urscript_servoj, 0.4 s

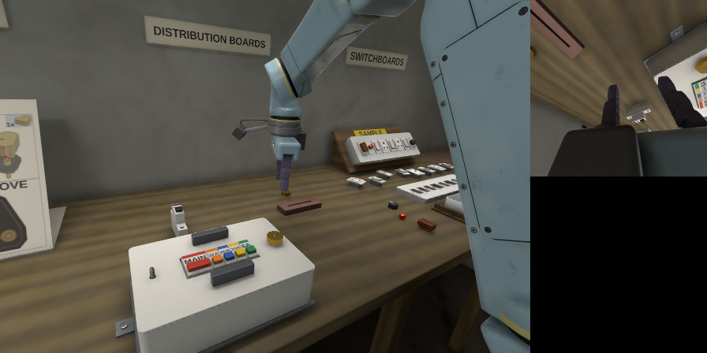R joints -1 22 -10 96 -16 74 84, 543 -58 142, -1 0 -100, -90 43 1, 50. Torso joints 395. Camera 106 238 333, 81 -48 -35, -49 -87 6
servoj([-0.0136, 0.3757, -0.1798, 1.6831, -0.2823, 1.2900, 1.4604])
rq_move(77)
set_torso([0.395])

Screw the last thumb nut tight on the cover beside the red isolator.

servoj([0.1468, 0.5263, -0.0224, 1.4258, -0.3874, 1.4095, 0.6762])
